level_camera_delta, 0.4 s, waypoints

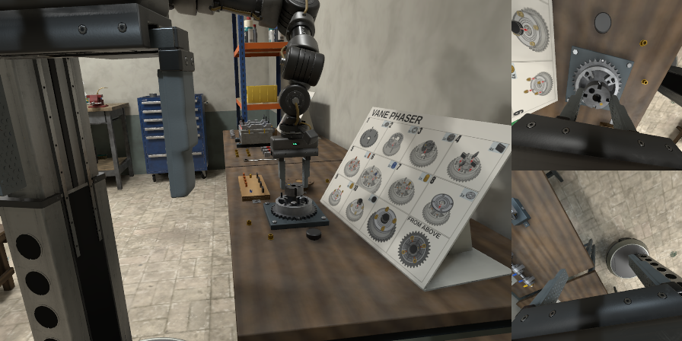R -108 56 200, 0 100 0, -99 0 10, 110. L 89 261 784, 0 100 0, -99 0 -11, 47. Base. Camera 352, -1 27 96, 100 3 0

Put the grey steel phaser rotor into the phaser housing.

R500500500 L500508500500501500490 B500500500
